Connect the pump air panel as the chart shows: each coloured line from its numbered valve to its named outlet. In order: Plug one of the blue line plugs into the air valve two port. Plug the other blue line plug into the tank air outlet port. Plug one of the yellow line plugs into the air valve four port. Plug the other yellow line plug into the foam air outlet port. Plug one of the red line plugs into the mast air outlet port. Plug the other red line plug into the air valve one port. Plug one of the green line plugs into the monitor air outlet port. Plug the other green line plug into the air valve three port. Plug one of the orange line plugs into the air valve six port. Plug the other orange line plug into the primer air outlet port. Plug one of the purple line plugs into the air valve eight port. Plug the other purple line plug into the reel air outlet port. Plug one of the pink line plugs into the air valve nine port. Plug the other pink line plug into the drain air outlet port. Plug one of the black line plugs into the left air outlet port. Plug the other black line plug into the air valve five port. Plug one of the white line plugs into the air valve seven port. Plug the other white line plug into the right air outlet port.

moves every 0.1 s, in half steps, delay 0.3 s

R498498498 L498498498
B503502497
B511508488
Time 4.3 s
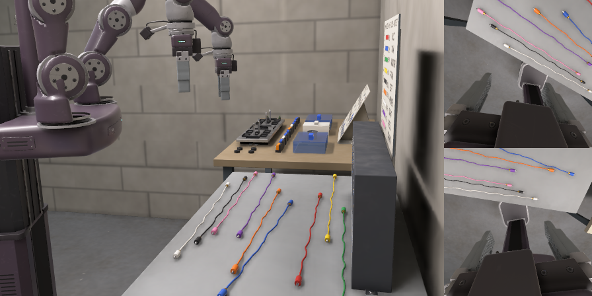C513 R474527545501600500508500400094e417437522 L499545648500600500507500400094e443451628

B522517477
B532524467
B540530459
B546534452
B549535448
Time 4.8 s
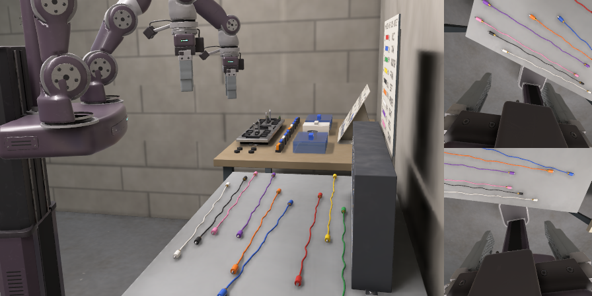C513 R477526545501600500503500400094e420437525 L507544646501600500502500400094e450451630

R498500498 L498498498 B550536448
B548534451
B543531455
B535526462
B526520472
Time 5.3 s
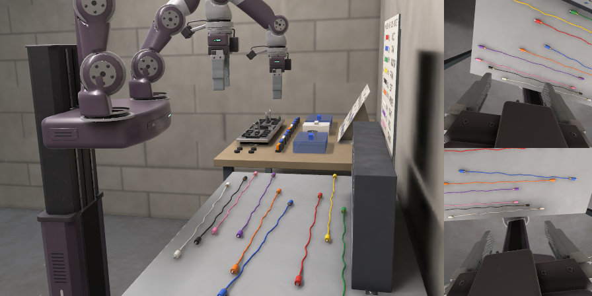C513 R499527550501600500485500401094e437437539 L547545644500600500484500401094e485451637

B516512483
hold
hold
hold
hold
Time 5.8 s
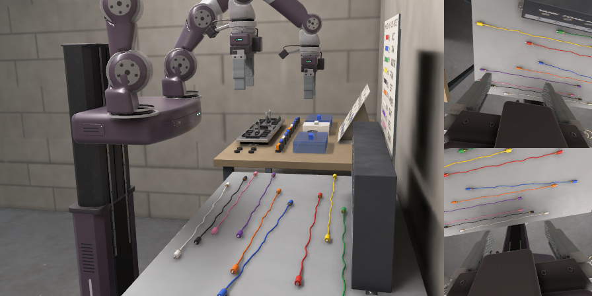C513 R512527550500600500474500403094e449437546 L570546638499600500473500404094e509450638

hold
hold
R500498500
hold
hold
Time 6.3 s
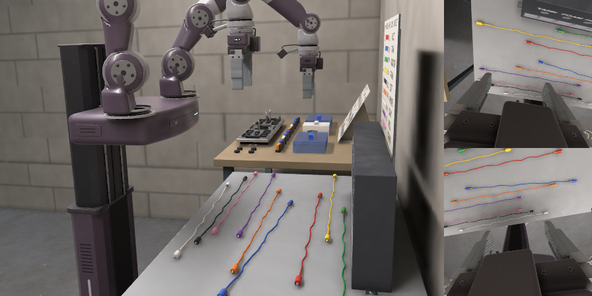C513 R511527549501600500474500403094e450437546 L569545637500600500474500404094e510451638

hold
L498500499
R500510500e502512500 L500510500e502512500
R498526500e500526500 L500524500e500526500
R498540499e500538500 L498538500e500540500
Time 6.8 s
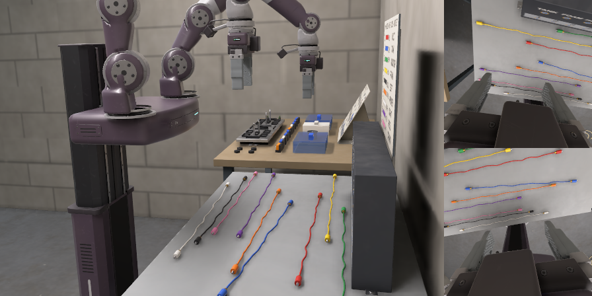C513 R510527549501600500474500403094e450437546 L568545637500600500474500404094e510451638

R498548499e504542499 L496548499e502544500
R496550499e504544501 L496550499e504546499
R496542501e500542500 L498542499e502542500
R498540500e500542500 L498538500e500542500
R498540499e500542500 L498538500e500542500
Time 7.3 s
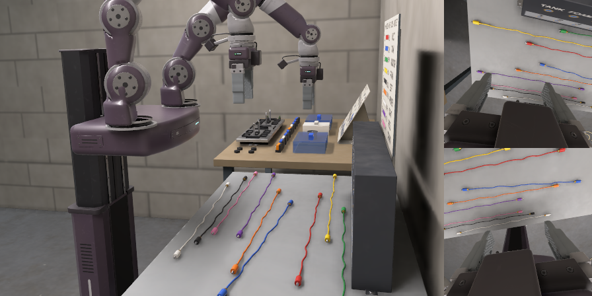C513 R511537549501600500474500403094e451444546 L568555637500600500474500404094e510458638

R496538499e500542500 L498538499e500542500
R496538499e500542500 L498538499e500542500
R498532499e498540500 L498532499e498540500
R498520500e496534499 L498520500e496530499
R498506500
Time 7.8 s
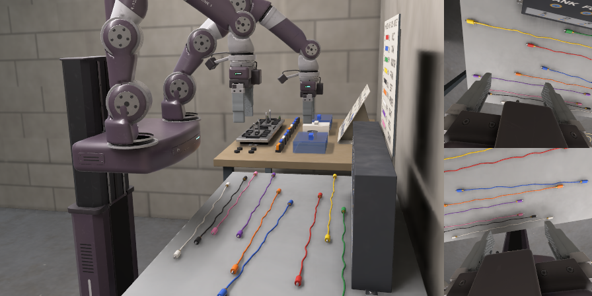C513 R511548549501600500474500403094e451455547 L569567637500600500474500404094e510470638

hold
hold
hold
hold
R519530485500500485460 L500518494500498485460
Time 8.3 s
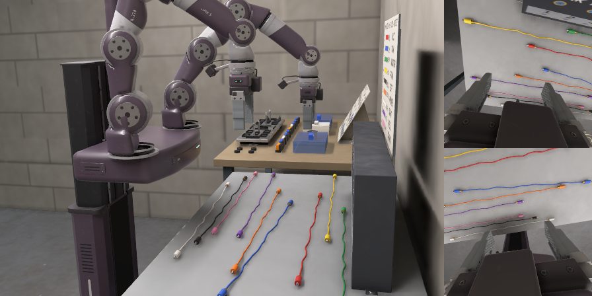C513 R511552549501600500474500403094e450462546 L569570637500600500474500404094e510476638

R540560469499502471460 L505536488499494471460
R546568462497502466460 L506540484498494468460
R547560457497502466475 L506536482498494468475
R546556453495504464500 L504532483497494466500
R544552452493504465500 L501528481496494466500
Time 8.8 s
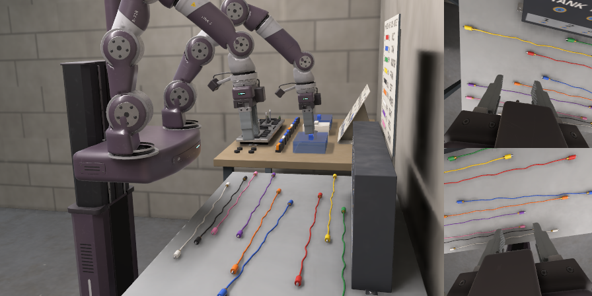C513 R517560545513599499474503404051e452463546 L570576636513599500476503403054e508475637

R541548448491504465500 L501524479495496464500
R538546445491504465500 L501522479495496464500
R534540440489506466500 L498518478494496467500
R533536434487506466500 L496512474492498467500
R527532429483508467500e552536468 L493508471491500465500
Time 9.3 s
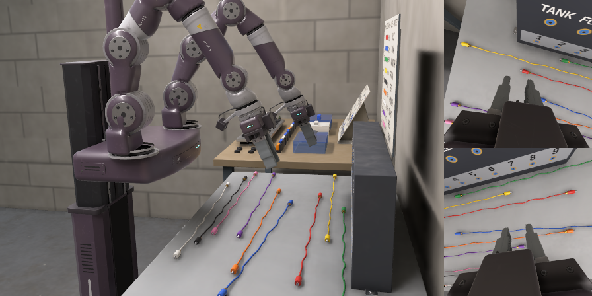C513 R529575533542590494472506404029e462467543 L571584631543590498482506402029e506475635

R524528430481508468500 L491506471489500466500
R520526431482508469500 L488504470490500468500
R515522436482508471500 L486502470490502469500
R506512459487506483500 L489498482493502481500
L495498495
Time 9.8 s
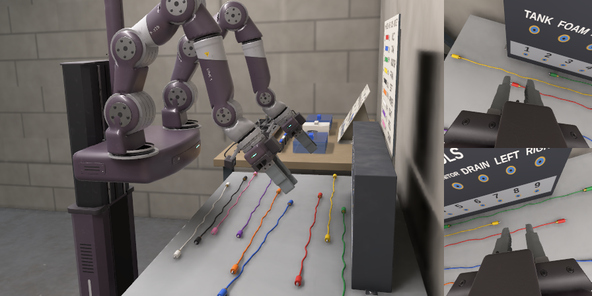C513 R538585515565573481468503405029e476477535 L570587624568573492485502401029e508479632

hold
hold
hold
hold
L498498499
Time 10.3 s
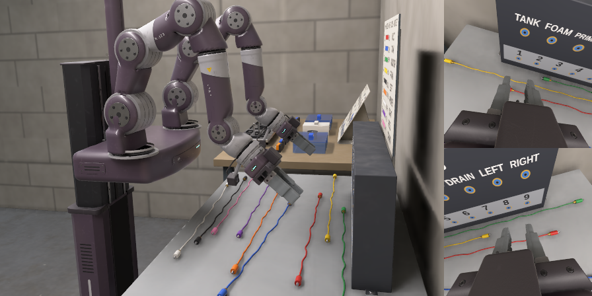C513 R540587509572565474466500406029e481484530 L569587621576564488485500401029e510482630

L496496501
hold
L498498500
hold
hold
R482508486500516500500 L490506494500486500500
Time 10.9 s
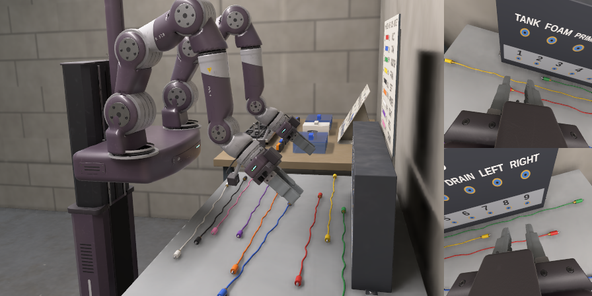C513 R540588509572565474465500406029e481484530 L569587621576564488485500401029e510482630

R465516474500532500500 L483516490498472500500
R459518469500538502500 L480518486499468502500
R459518469500538502500 L480518485500466502500
R459518469500538502500 L480518485500466502500
R457518470500540502500 L480520486500468502500
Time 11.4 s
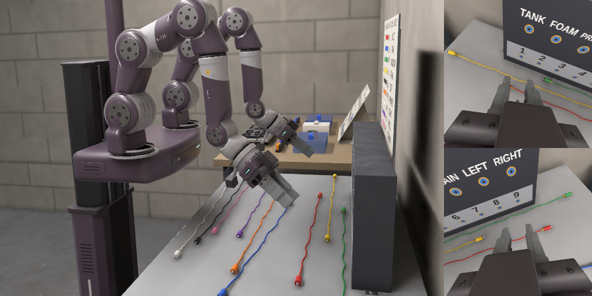C513 R535590505567565463452500412029e482485531 L567590619576565498498499400029e510484626

R458518471500540502500 L483518488500468502500
R458518471500540502500 L481518488500466502500
R457516470500540502500 L480518486499466502500
R458516471500538502500 L480518486499468502500
R458518471500538502500 L478518487499468502500
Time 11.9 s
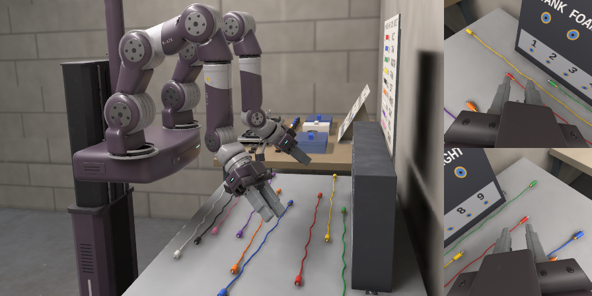C513 R525595497549566444424501435029e486488532 L562595615572566522529500404029e510488611

R458518471500540502500 L480518486499468502500
R458518471500540502500 L481520488499468502500
R458518471500538500500 L481520488499466502500
R458516473500538500500 L480518486498466500500
R456516474502540501500 L478518487498468500500
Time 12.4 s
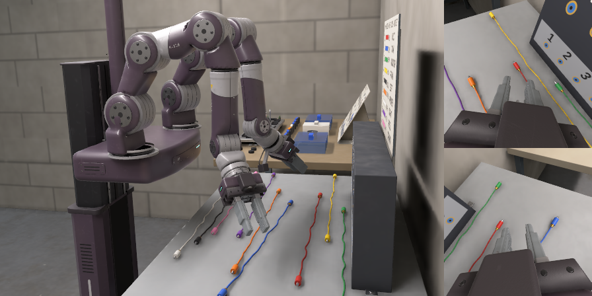C513 R514600488525568431406500465029e490492531 L557600612561568541556500417029e509493599

R458518473502540501500 L479518489499468502500
R458518473500538500500 L478518487499468502500
R459518475500538500500 L478520487498468500500
R457520476502538500500 L478524487498468500500
R459526475502538500500 L480528486499468502500
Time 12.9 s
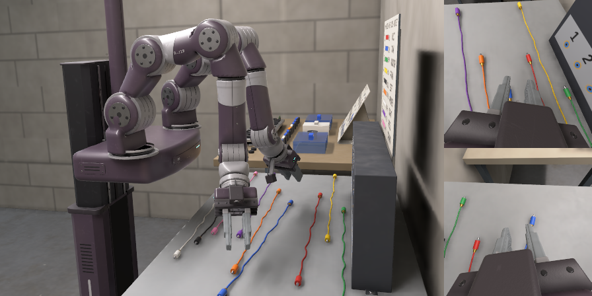C513 R503606480499569428400500501029e494497527 L551606608544569557579500439029e510499591

R461530477500534500500 L481532488499470502500
R476520487500522500500 L488522493498480500500
hold
hold
L497498505
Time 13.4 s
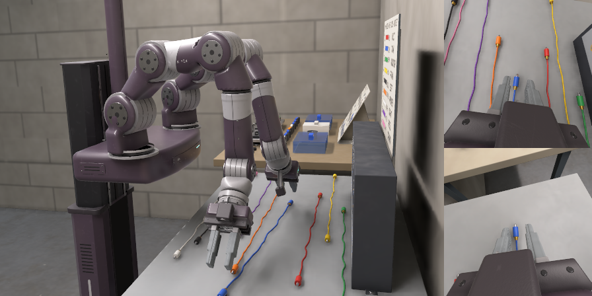C513 R492613473476570433406500534029e497504518 L546613604525570567593500464029e512508586

hold
R498500500
L500498502
R499498502 L501498504
hold
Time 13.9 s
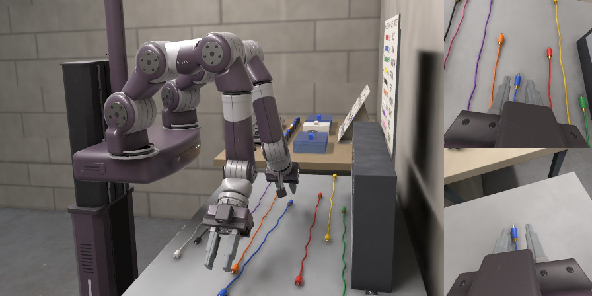C513 R492613473475570433406500535029e497505517 L546613604525570567594500465029e513509585

hold
hold
R510520491500502500500 L504520499498504500500
R518540483500504500500 L509542496498508500500
R515546484500504500500 L508548500
R504540491 L503542505
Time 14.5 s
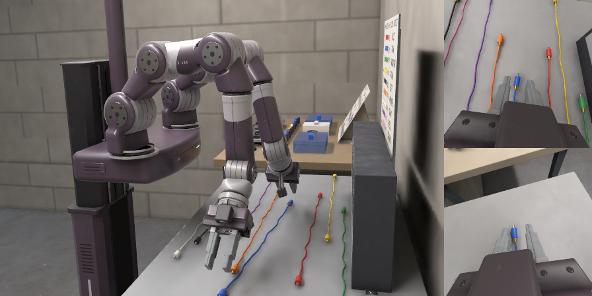C513 R492613473475570433406500535029e497505517 L546613604525570567594500465029e513509586

R497528497 L500530506
R496518501 L497518505
L499508502
hold
L500500500
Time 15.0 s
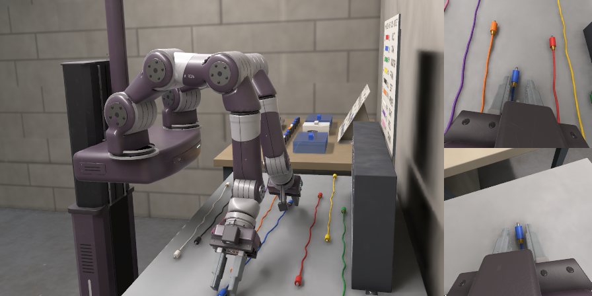C513 R495624470473570434407500538029e500516514 L548624604527571566593500462029e515518584

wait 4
L499502502
hold
hold
R499504502502500501471 L499502502500500500471
hold
hold
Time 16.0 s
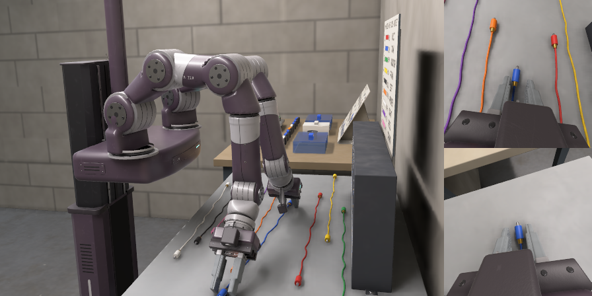C513 R495625470474570434407501538029e501517514 L548626604527571565593500462029e516520584

hold
R501488520502496501500 L502480501500506502500
R516462547502490501500 L506440499501516504500
R536446569500482500500 L514420505501524506500
R544454586500476500500 L521434526504530507500
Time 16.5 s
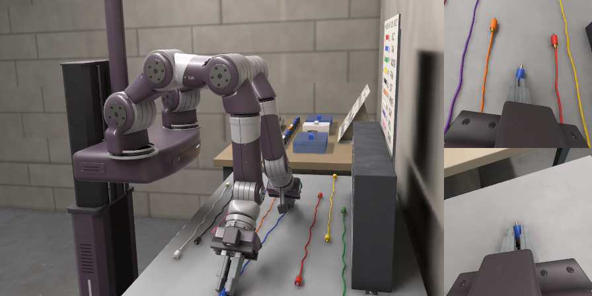C513 R495625469474570434407501537012e501517514 L548626604527571566593500462002e516520583

R550472591500472500500 L528454538506534509500
R556484591500468500500 L533460541506536509500
R556490589500466500500 L533462539508536508500
R556490591500466500500 L533462539508536508500
R556490591502466500500 L531462540508534506500
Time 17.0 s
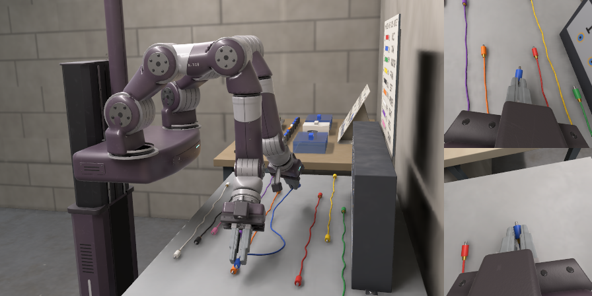C513 R505616488486571431402500520012e503507531 L553610607538571560581507441002e513505590

R557490593502464500500 L531462540510534506500
R557490593502464500500 L531464540510536506500
R557490593502466500500 L531464540509536504500
R557490593500466500500 L530464538509534504500
R557490595500464500500 L530462538509534504500
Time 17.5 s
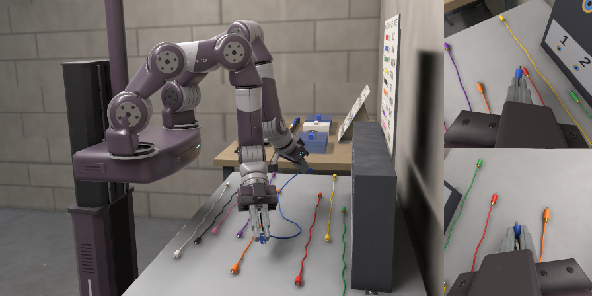C513 R520613512508570430401500488012e503505553 L562601618551570550556517419002e514494602

R557492593502464500500 L530462538511536503500
R559492594502464500500 L528462538511536501500
R557490593502464500500 L528462538511534501500
R557490595502464500500 L528462538511534501500
R557490595502464500500 L528464538510536499500
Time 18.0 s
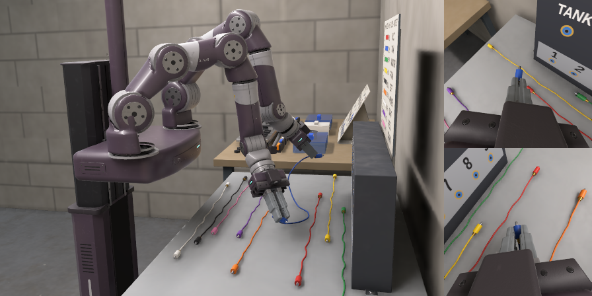C513 R536611538530571436409499457012e500504569 L572591628563569536524527407002e513486616

R558490597500464500500 L530464536512536499500
R558490597500464500500 L539468533512536499500
R557490595502462500500 L555478529510536498500
R557490595502462500500 L549488521508526498500
R557488595502464500500 L522494507504512499500
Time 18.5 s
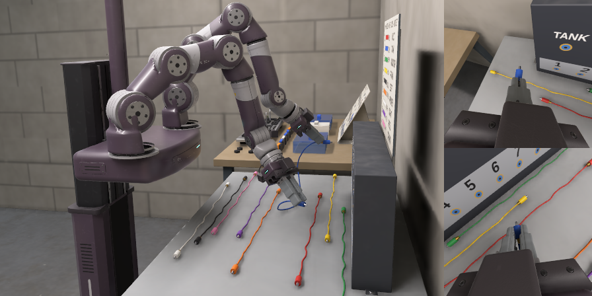C513 R551609563548571448428499431012e498505580 L580582639572567521493537407002e510480631

R557492593502464500500
R557494593502464500500 L497496497
R562508583502466500500
R570532565502472500500
R558536541501480498500
